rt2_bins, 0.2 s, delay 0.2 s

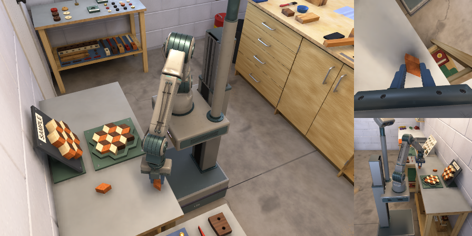R 343 405 50, 0 0 -100, -86 50 0, 30. Base. Camera 532 963 993, -31 -64 -71, -91 42 2

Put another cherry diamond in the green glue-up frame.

0 132 103 137 128 129 102 205 128 128 128
